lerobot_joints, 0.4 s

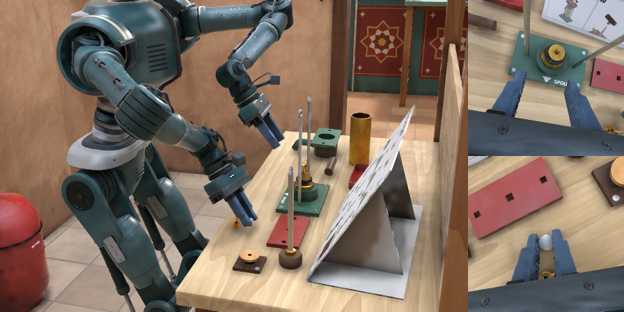R joints 80 47 -125 126 21 -75 -61, 400 -213 40, 56 -14 -82, -25 -97 -1, 17. L joints 96 14 -113 121 50 -81 -63, 415 12 156, 58 0 -82, 2 -100 2, 50. Torso joints 415. Base. Camera 744 -1389 681, -28 89 -37, 96 29 -3
{"right_j1.pos": 80.1, "right_j2.pos": 46.7, "right_j3.pos": -125.1, "right_j4.pos": 126.3, "right_j5.pos": 20.9, "right_j6.pos": -75.3, "right_j7.pos": -61.3, "right_grip.pos": 15, "left_j1.pos": 96.4, "left_j2.pos": 14.3, "left_j3.pos": -112.7, "left_j4.pos": 120.6, "left_j5.pos": 50.4, "left_j6.pos": -81.3, "left_j7.pos": -63.0, "left_grip.pos": 45, "t1.pos": 414.8, "forward.pos": 0.0, "left.pos": 0.0, "turn_left.pos": 0.0}

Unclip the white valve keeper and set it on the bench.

{"right_j1.pos": 78.3, "right_j2.pos": 47.2, "right_j3.pos": -125.3, "right_j4.pos": 125.0, "right_j5.pos": 18.8, "right_j6.pos": -74.6, "right_j7.pos": -60.8, "right_grip.pos": 6, "left_j1.pos": 92.1, "left_j2.pos": 10.4, "left_j3.pos": -114.9, "left_j4.pos": 103.6, "left_j5.pos": 48.4, "left_j6.pos": -72.1, "left_j7.pos": -72.6, "left_grip.pos": 45, "t1.pos": 415.2, "forward.pos": -0.1, "left.pos": 0.1, "turn_left.pos": 0.0}
